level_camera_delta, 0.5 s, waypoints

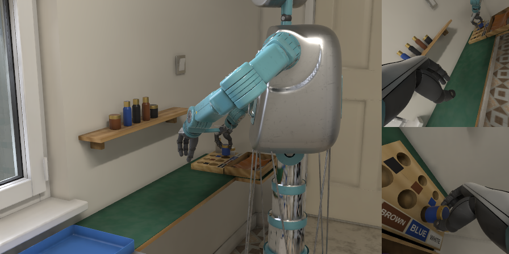R 169 590 2267, 24 93 28, -79 1 62, 37, tips 15 19 124, 21 71 125, 4 72 125. L -17 435 1547, -10 97 24, 36 26 -90, 26, tips 15 -27 124, 21 -67 125, 4 -68 125. Base. Camera 678, 0 21 98, 100 1 0

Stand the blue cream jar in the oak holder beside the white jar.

R500504499500500500485t499513497i500492499m500495499 L500500500500500500501t500500500i500500500m500500500 B500500500
